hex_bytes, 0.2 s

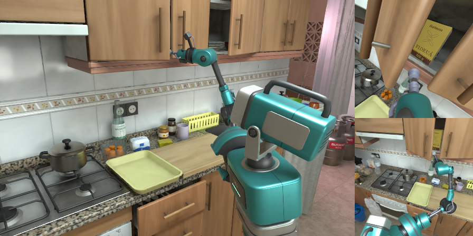R -41 83 1245, -89 -8 44, 39 -63 67, 40. Camera 679, 0 30 95, 100 -1 0

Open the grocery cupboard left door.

8577A18428468507FD000
